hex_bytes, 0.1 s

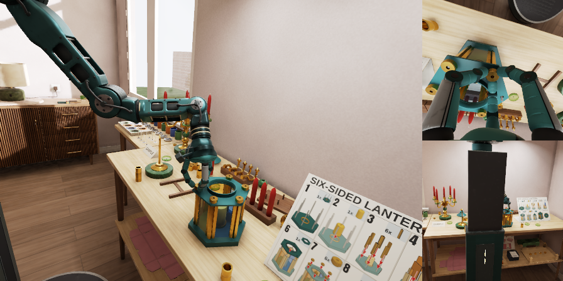R -7 370 627, 0 100 0, -36 0 93, 19, tips 0 -18 151, 15 9 152, -15 9 152. Base. Camera 544, 3 33 95, 100 -9 0

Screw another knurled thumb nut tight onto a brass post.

8058008067E9810AA8F98800800800800800800800800800800800800
